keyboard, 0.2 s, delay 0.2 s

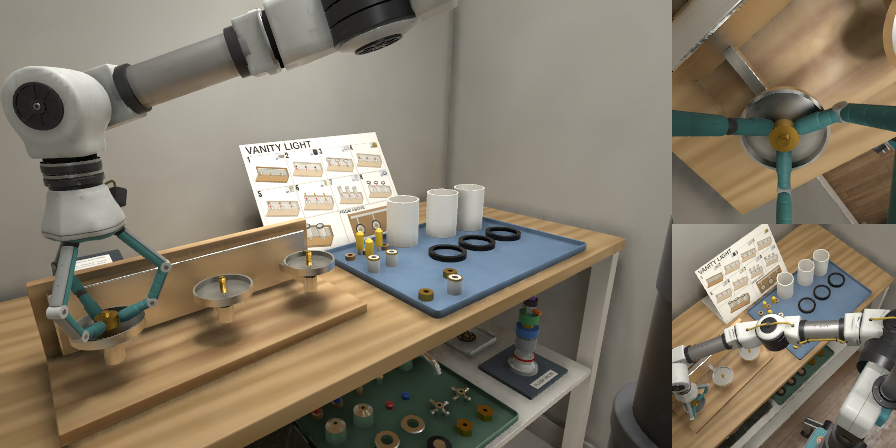R -300 290 459, 0 100 0, 87 0 -49, 21, tips 0 -17 166, 15 8 166, -15 9 166. Base. Camera 369, -1 30 95, 100 3 0

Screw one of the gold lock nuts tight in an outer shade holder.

> e22 x15
